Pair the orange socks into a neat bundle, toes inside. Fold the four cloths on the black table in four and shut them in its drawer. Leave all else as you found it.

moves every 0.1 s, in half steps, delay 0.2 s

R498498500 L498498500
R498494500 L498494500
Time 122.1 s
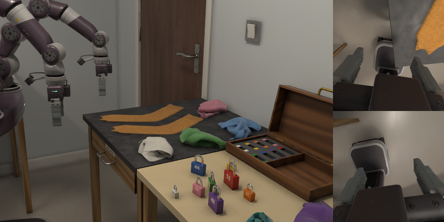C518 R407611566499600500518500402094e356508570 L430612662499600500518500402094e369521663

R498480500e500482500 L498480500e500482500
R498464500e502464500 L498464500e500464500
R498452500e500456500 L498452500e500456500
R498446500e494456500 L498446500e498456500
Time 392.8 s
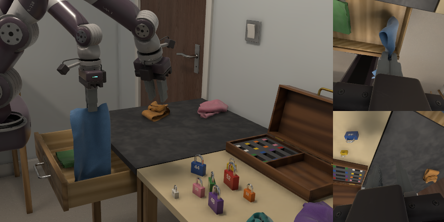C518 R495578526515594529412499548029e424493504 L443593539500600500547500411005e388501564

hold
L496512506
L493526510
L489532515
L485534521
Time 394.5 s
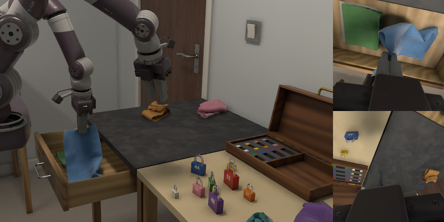C518 R495578526515594529412499548029e424493504 L426624570494599510546512412005e395506572

L478520537
L480518533504500502500
L483514527
L487510519504500502500
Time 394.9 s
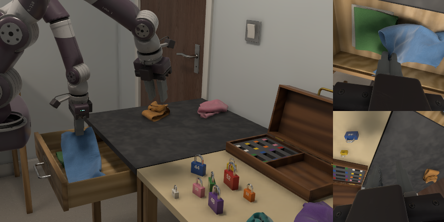C518 R495578526515594529412499548029e424493504 L421629579493599513546515413005e397508576

L493504512
hold
hold
hold
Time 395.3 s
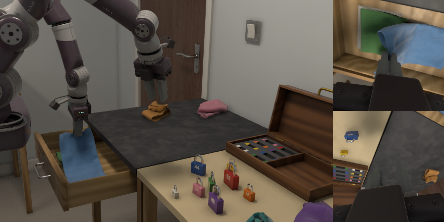C518 R495578526515594529412499548029e424493504 L419631583491598515546518413005e398510577

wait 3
L503500490502500500500
L507502480504500502500
L511504473506500502500
L516506467506502502500
L516508463504500502500
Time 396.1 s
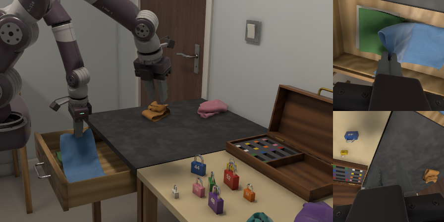C518 R494578526515594529412499548029e424493504 L420632581491598517546519413005e399511575

L518512457506500502500
L525520449508500502500
L529530441512500503500
L531540438514500501500
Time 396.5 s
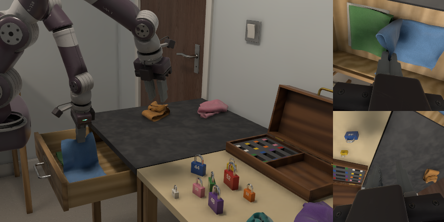C518 R495578526515594529412499548029e424493504 L425635571488597523545525414005e403517565

L529546439512500501500
L525544449510500501500
L520540459506500498500
L516538467506500498500
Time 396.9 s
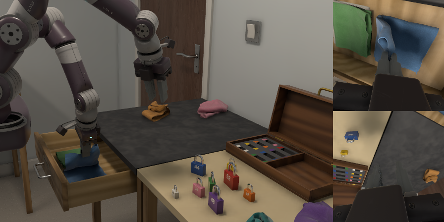C518 R495578526515594529412499548029e424493504 L432644557486594532545535418005e407532553

L514538471506500498500
L509536478506500498500
L507532484504500498500
L502518492502500500500
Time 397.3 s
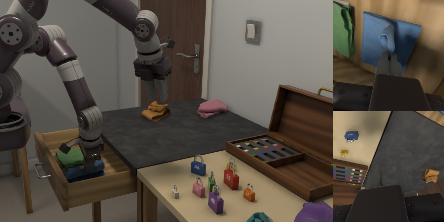C518 R495578526515594529412499548029e424492504 L435652550486592537545539420005e409543547

hold
hold
hold
hold
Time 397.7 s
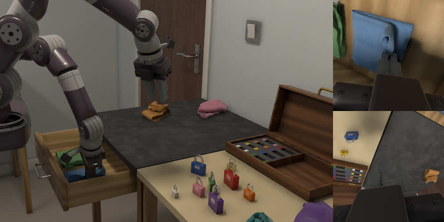C518 R495578526515594529412499548029e424492504 L436656549486591539545541420005e409546546

L502500496492500496510
L502502492482502491522
L503502490478502491500
L503504488478502491500
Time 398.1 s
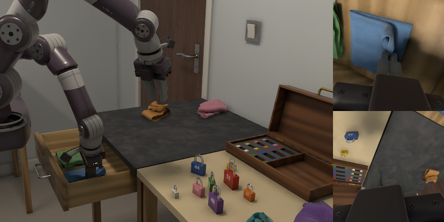C518 R495578526515594529412499548029e424493504 L437656548489594533546534418027e409544547

L505504484478500493500
L507504484480500495503
L507506484480502495500
L507504482480502493500
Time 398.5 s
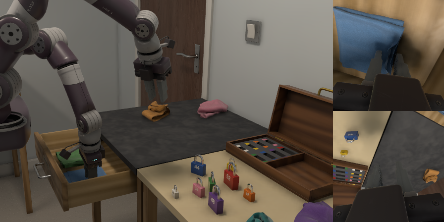C518 R495578526515594529412499548029e424493504 L438658544495598518547518413030e410541550

L509502478484500495500
L511500477488500497500
L511498477490500497500
L511492481490500495497
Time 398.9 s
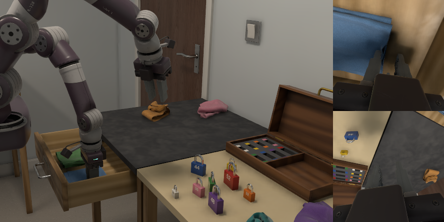C518 R495578526515594529412499548029e424493504 L440659540498600507546507412030e410540552

L507468490
L502440498498500496500
L502414500498500494500
L502400502500500494500
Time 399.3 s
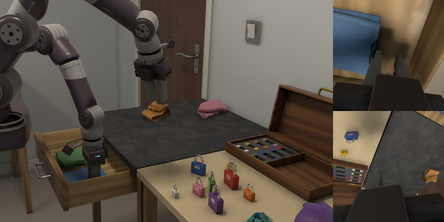C518 R495578526515594529412499548029e424493504 L443654537500600502546502411027e410539552

L502404508502500496500
L501418514504500496500
L501428524504500494500
L498432534504500494503
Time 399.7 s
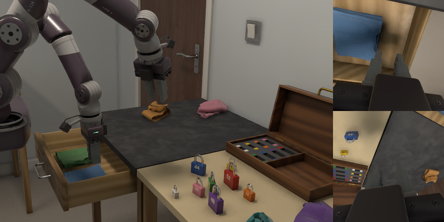C518 R494578526515594529412499548029e424493504 L444632538505600502546500411027e401520556

L496436546504500494500
Re498500500 L495440552504498494500e476450531
L495442560504498496500
L495452560504500496500
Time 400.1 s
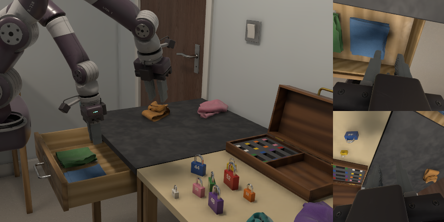C518 R494578526515594529412499548029e424493504 L444618547510599504547499411030e395508563

L496472538
L497490514
hold
hold
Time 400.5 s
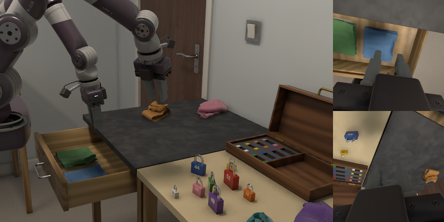C518 R494578526515594529412499548029e424493504 L443612555512599506546499411030e392503568

R494498506498488496500 L495492518502504498500
R489498509494476492500 L492484534504510498500
R485498511491472489500 L492482540504512498500
R485498511491472487500 L494484540504512496500
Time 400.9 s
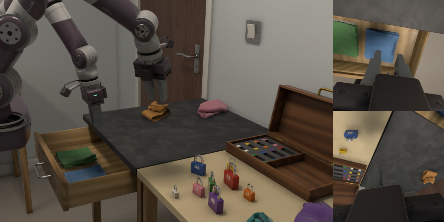C518 R494578526515594529409501542029e424493504 L443611558513599507544500410030e391503568

R487498511493472488500 L494484540504512496500
R487498511493472490500 L494486540504512498500
R485498511493470490500 L494484542504510498500
R485500513493470490500 L494486544504510498500
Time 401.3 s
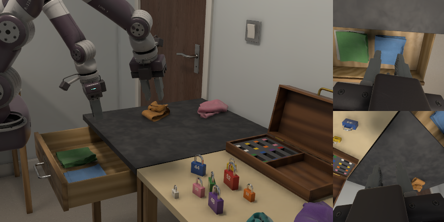C518 R492578529517595527403512521029e421491506 L442607566516598508536502407030e388499573

R485500515493472490500 L494486544506512498500
R485500513493472490500 L492486544506512498500
R483500513493472488500 L494486544504510496500
R483498513493472488500 L494488546504510496500
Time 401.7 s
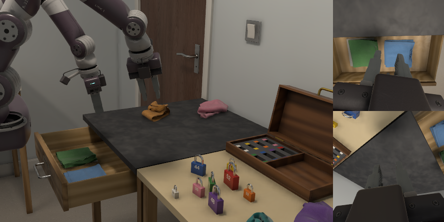C518 R489579532519595525402521496029e418490507 L442604577518598510526505404030e384496578

R483498515493472490500 L494488546504512498500
R483500515491472489500 L492488548506512498500
R483502515491470489500 L493488550506514496500
R481500515489470489500 L495490550508518496500
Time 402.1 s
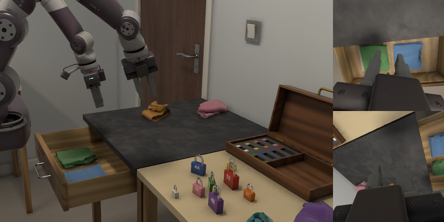C518 R486579535522595524407527476029e416489508 L441602586520597510519507402030e382495582

R483500515489470489500 L493490550510518499500
R481502515488470491500 L493488550510518499500
R481500515488470491500 L495490552510520499500
R481500515489468489500 L495492554510520499500
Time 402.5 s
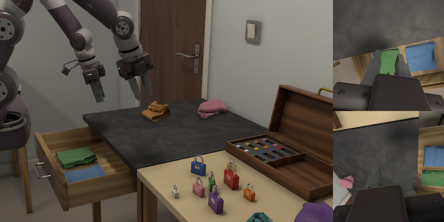C518 R483580538524595521418531453029e413488509 L440600597524596513506512401030e379493586

R479502517489470489500 L495490554508518496500
R479502517489470489500 L493490554508518496500
R479502517489470489500 L495490556510518497500
R479504517488470491500 L495490558510520499500
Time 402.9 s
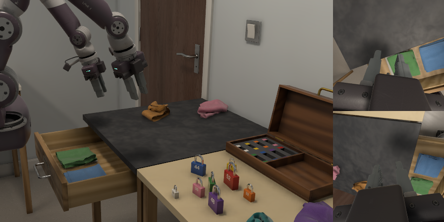C518 R478581542527595518436532430029e409488510 L439598610529595515490519402030e377492592

R479502519488468491500 L495492558510520499500
R479502519488470491500 L495494554508518498500
R485500511492482494500 L496494534506510498500
L497496512
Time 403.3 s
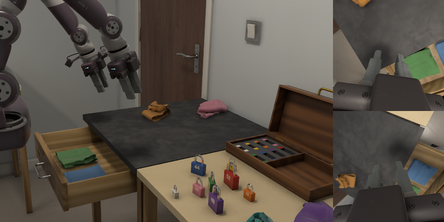C518 R474582546529594516456528415029e407487511 L439597622532593516476525406030e375492597

hold
hold
hold
hold
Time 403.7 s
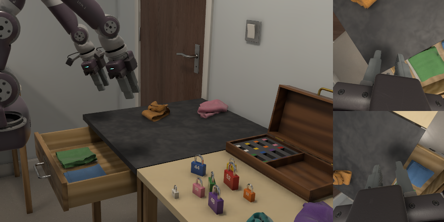C518 R474582546530594516459528413029e406487511 L439597624533593517475526407030e375492597

B503500500
B513500500
B527499500
B540499501
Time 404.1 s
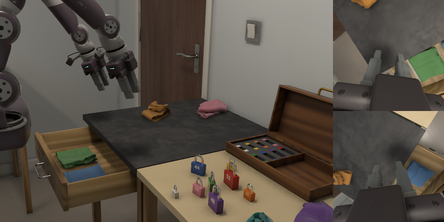C518 R475581547530594516459528413029e408487512 L440596624533593518475527407030e377492598

B550499501
B556499501
B559499501
B555499501
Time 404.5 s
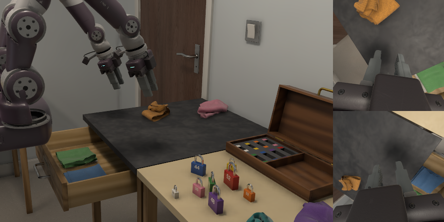C518 R491582555530594516459528413029e421487519 L456597633533593518475527407030e390492604

R496498498 B549499500
B541499500
B529500500
B515500501
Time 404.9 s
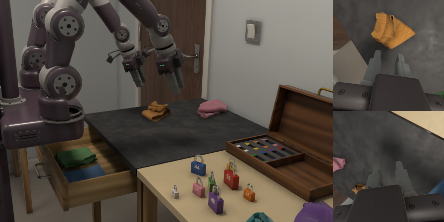C518 R513582566530594516459528413029e443487530 L477597644533593518475526407030e411492615

hold
hold
hold
hold
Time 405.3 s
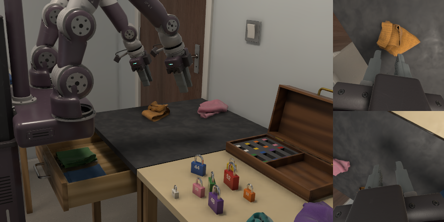C518 R517581569530594516459528413029e449487533 L481596646533593518476527407030e418491619

hold
hold
hold
hold
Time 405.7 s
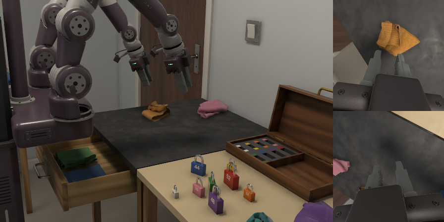C518 R518582569530594516459528413029e450487534 L482597646533593518476526407030e419492619

hold
R500498500500498500500 L502500502500502500500
R502500504496486498500 L519502515504512496500
R502500508490474495500 L534504530510522495500
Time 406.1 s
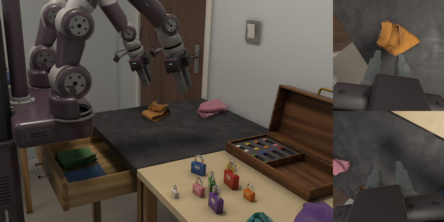C518 R517582569530594516459528413029e450487534 L482597646533593518475526407030e418492619

R501498512488470493500 L544506535512528493500
R503498512490468493500 L544510535512528493500
R503500510490468493500 L542510534513528491500
R501500510490468493500 L542510532513528491500
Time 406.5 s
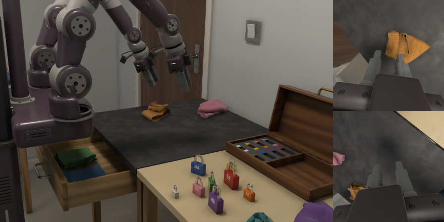C518 R518582571530594516477523405029e451487535 L490599652539590518461534414030e423494622

R501500510490468493500 L542512532512526493500
R503500510490468495500 L542512528513528491500
R503500512490468495500 L545514527513528491500
R501500512490468493500 L545514527513528491500
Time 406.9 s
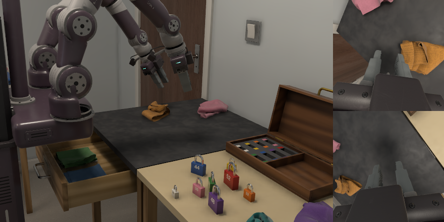C518 R519582573530594516502516401029e452488536 L500602660547586516447543427030e428500628

R503500510490470493500 L543514525513528491500
R503500510488470493500 L543514523513528491500
R503502512488468493500 L545516523515528491500
R503502512490468495500 L547520523515530491500
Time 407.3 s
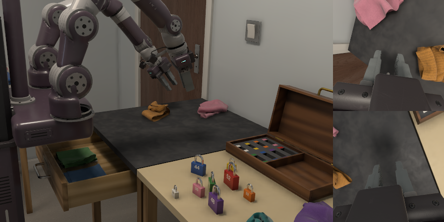C518 R520583576530594516526508404029e454489537 L509606665556582513436552444030e431510632

R503502512490468495500 L549524523515530489500
R505502512490468493500 L549524521515530487500
R503504512490468493500 L549526521517530489500
R503504510490468493500e506502504 L547528519517528489500e517582519
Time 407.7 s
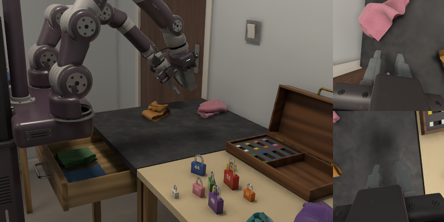C518 R522584579530594516552498415029e456490540 L521612671565576507429563468030e436527637

R505502512490468493500e506500504 L545530517515528489500e513590519
R505502512488468493500e506500506 L541528514515530489500e511588519
R503504512488468495500e506500506 L533526510515530487500e509582517
R503504514490468495500e511508511 L528526506513528489500e505582514
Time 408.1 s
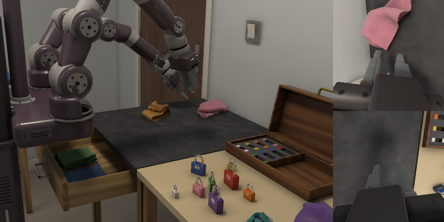C518 R523584582530594516569490428029e457491541 L531618674570571501429570488030e439540640

R503504514490468493500e508504506 L524522501508518492500e510566509
R503504512490468493500 L520520499
R503504512490468493500 L516518497
R501504512490472495500 L510516497
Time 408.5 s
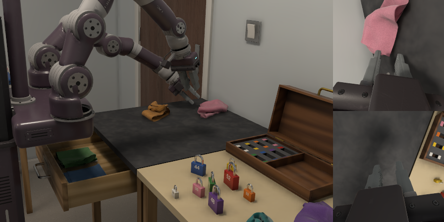C518 R524586585530594516584482449029e459492543 L537624676574567494433574505030e441556644

R500502508494482498500 L504508496
hold
L498498498
hold
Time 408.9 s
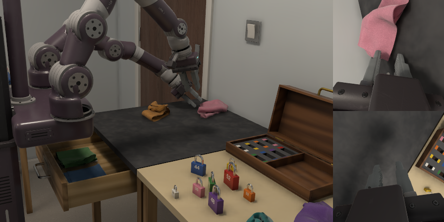C518 R525587587530594516591477465029e461493545 L539627675574567494433574505030e443560644

L500498500500500498503
L506502502498498494500
Re504502502 L512504507497496490504e498536500
Re504502502 L516502507497494488500e498542500
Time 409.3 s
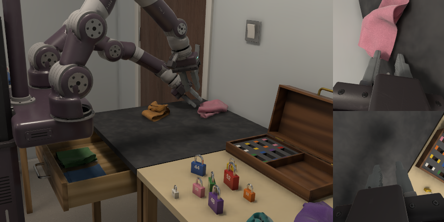C518 R525587587530594516591477465029e461493545 L539627676575566494434575505033e443561644

Re504502502 L518500505497494488500e500536500
L514498501e504522500
L512496497498500496500
L510496497
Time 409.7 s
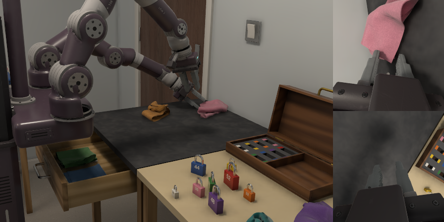C518 R525587587530594516591477465029e461493545 L543629677580560495440580500035e442568644

L508494496
L506486496e508490500
Re506498504 L506476498e508478500
Re504502502 L502472500e504474500
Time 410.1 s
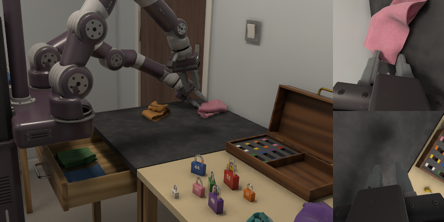C518 R525587587530594516591477465029e461493545 L546627677581559495441581500035e444569644

L496476498e500480500
Re504500502 L496482498e500486500
Le500496500
hold
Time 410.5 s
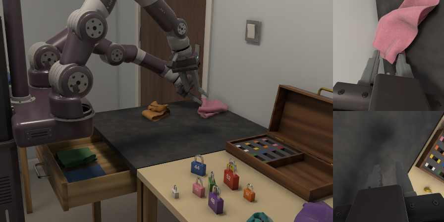C518 R525587587530594516591477465029e461492545 L546622677581559495441581500035e444564644

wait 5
L498498498
hold
hold
L498506494502500500490
L497514490502500500484
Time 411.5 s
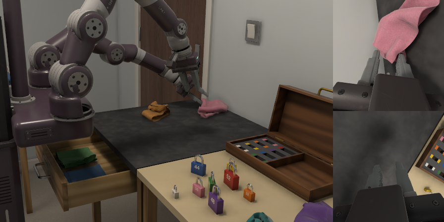C518 R525587587530594516591477465029e461492545 L546623676581559495441581500035e444564644

L496512492
L498506498500500498493
L496504498
L494504498
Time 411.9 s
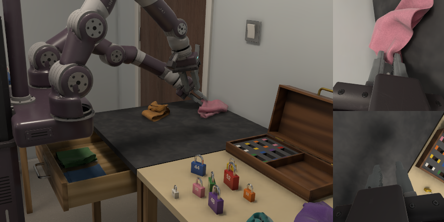C518 R525587587530594516591477465029e461492545 L546625675581559495441581500012e444565643

hold
L498498500
hold
hold
L496502498500500500494
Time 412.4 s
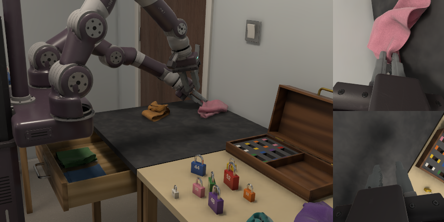C518 R525587587530594516591477465029e461492545 L545626675581559495441581500012e444567643

L492504498500500500494
hold
L496500500
hold
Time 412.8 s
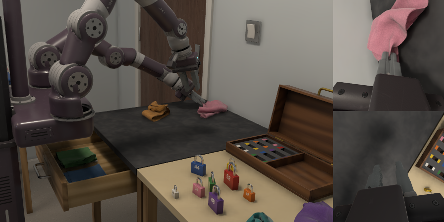C518 R525587587530594516591477465029e461492545 L545627675581559495441581500003e443568643

hold
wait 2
L494478494500496504500
L491458489500492508500
L491448485499490510500
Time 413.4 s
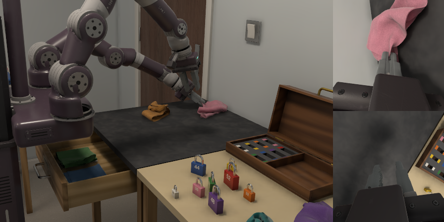C518 R525587587530594516591477465029e461492545 L545627675581559495441581500003e443568643

L489450483497490510500
L489448481497492510500
L487448479499492510500
L487446477500490508500
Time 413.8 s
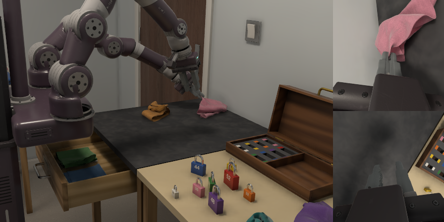C518 R525587587530594516591477465029e461492545 L543617673577564501436577495003e442551639

L487444475498488508500
L486444469498488508500
L486442465500488508500
L486440461500488508500
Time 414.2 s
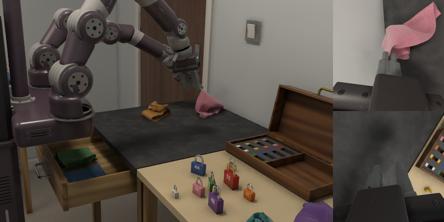C518 R525587587530594516591477465029e461492545 L541607669573568505433573490003e441540636

L484440459498488508500
L485438455498488508500
L484442457500488506500
L490462473500492504500
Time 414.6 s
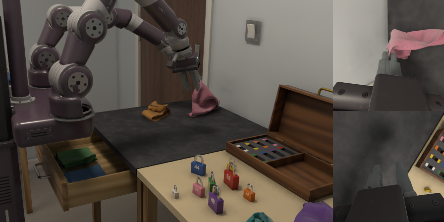C518 R525587587530594516591477465029e461493545 L537593659568572512430569482003e438521627

R498498500
hold
hold
hold
